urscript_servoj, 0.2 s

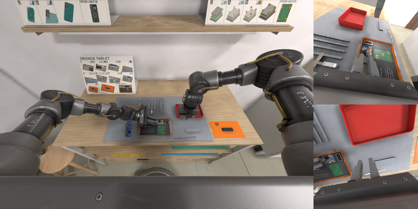R joints 92 24 -116 108 -66 -6 -7, 468 -178 84, 0 0 -100, 1 -100 0, 19. L joints 69 28 -120 89 2 15 -121, 482 11 26, 1 -87 -49, -100 0 -1, 14. Torso joints 780. Base. Head 0 52. Camera 124 0 669, 62 0 -79, 0 -100 0
servoj([1.6111, 0.4119, -2.0177, 1.8915, -1.1517, -0.1006, -0.1265]) # right
rq_move(210) # right
servoj([1.2105, 0.4847, -2.1028, 1.5561, 0.0393, 0.2624, -2.1181]) # left
rq_move(223) # left
set_torso([0.780])
set_base([0.000, 0.000, 0.0000])
set_head([-0.0001, 0.9084])

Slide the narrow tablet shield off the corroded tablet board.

servoj([1.6110, 0.4115, -2.0178, 1.8883, -1.1515, -0.0985, -0.1291]) # right
servoj([1.2057, 0.4843, -2.1049, 1.5514, 0.0386, 0.2577, -2.1190]) # left
set_base([0.000, 0.000, -0.0001])
